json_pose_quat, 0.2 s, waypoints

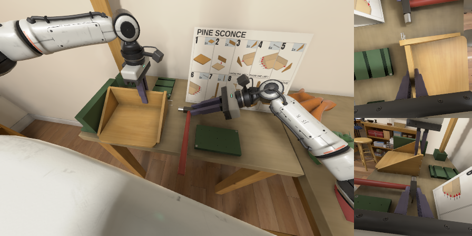R 483 73 37, -14 85 -50, 99 16 0, 20. L 453 283 57, 0 1 -100, -98 -18 0, 10. Base. Head 20 52. Camera 141 25 413, 58 21 -79, 34 -94 0
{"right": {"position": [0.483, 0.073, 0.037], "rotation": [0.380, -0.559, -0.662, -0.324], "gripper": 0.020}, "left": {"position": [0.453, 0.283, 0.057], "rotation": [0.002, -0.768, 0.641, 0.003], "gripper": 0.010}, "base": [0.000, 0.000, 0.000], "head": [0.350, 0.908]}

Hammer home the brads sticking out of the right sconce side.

{"right": {"position": [0.463, 0.077, 0.033], "rotation": [0.383, -0.564, -0.655, -0.325], "gripper": 0.000}, "left": {"position": [0.453, 0.285, 0.056], "rotation": [0.003, -0.767, 0.642, -0.001], "gripper": 0.000}, "head": [0.348, 0.908]}
